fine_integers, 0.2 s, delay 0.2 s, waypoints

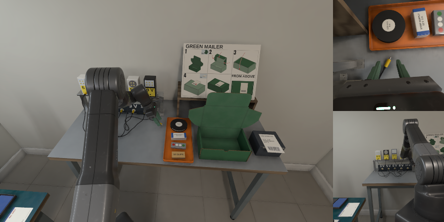R 423 -564 30, -32 -27 -91, -65 76 0, 44. Base. Head -47 39. Camera -109 -65 696, 53 -57 -63, -73 -68 0
42254,-56386,3023,9430,-25601,2069,4400,0,0,0,-8164,6764

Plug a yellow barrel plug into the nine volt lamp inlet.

42195,-56417,1685,8522,-25873,1850,4400,72,-9,4,-8051,6743
